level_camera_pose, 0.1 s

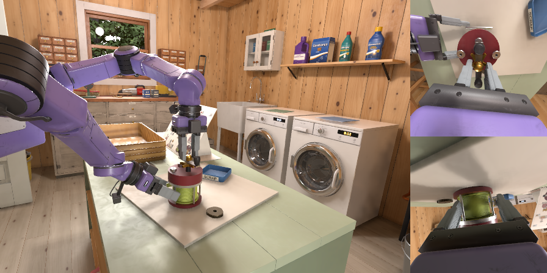R -102 343 681, 70 56 44, -53 0 85, 79. L -42 223 681, 0 100 0, 88 0 47, 30. Base. Camera 394, 1 23 97, 100 -4 0
R474586420570556544447500585079 L490556420500600500588500547030 B500500500

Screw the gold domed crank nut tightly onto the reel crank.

R474586420570556544447500585070 L490556420500600500573500568000
